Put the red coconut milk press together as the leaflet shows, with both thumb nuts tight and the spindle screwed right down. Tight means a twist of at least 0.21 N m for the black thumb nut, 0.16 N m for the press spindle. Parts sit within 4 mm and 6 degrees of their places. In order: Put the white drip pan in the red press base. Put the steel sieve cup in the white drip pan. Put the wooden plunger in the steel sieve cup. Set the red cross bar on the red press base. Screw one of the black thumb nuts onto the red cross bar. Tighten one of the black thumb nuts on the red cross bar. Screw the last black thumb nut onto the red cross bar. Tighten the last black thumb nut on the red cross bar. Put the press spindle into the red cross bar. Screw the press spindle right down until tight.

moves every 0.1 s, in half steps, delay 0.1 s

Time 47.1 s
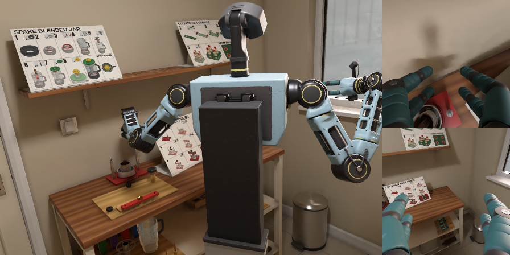C517 R638563549471520594596509528112t519434631i519566631m481566631r481434631e623616476 L404629661485571569598500521041t519529631i519472631m481472631r481528631e439604552

B484515475
hold
hold
hold
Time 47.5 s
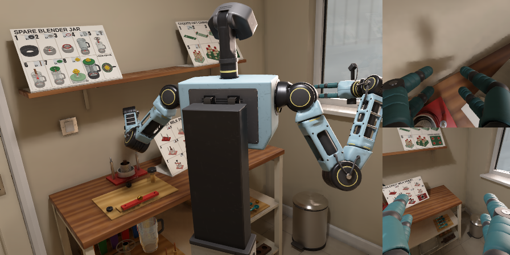C517 R633563539477520595597509522112t519434631i519566631m481566631r481434631e611616464 L407629666490571570599500515041t519529631i519472631m481472631r481528631e435604556

hold
hold
hold
hold
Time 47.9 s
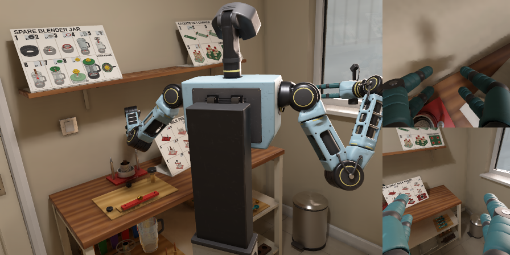C517 R635564540476520595597509522112t519434631i519566631m481566631r481434631e612616465 L408629666490571570599500515041t519529631i519472631m481472631r481528631e435604556

hold
hold
L500502472496490500500
L496510442492476499500
